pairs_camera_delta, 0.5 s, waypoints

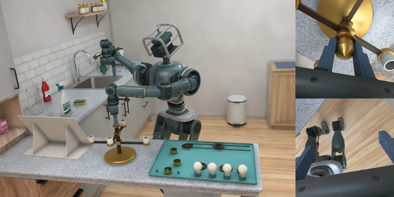R -268 -170 2106, 9 94 32, -69 -17 70, 110. L -189 145 1807, 8 94 32, 10 31 -94, 29. Base. Camera 920, -9 -94 -32

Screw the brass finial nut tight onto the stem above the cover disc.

R: position x=+0 y=+0 z=+0 | L: position x=-1 y=+0 z=-1 rotation rx=+0.3 ry=-0.1 rz=+0.4 grip=+10 | base forward=+0 left=+0 turn_left=+0.0
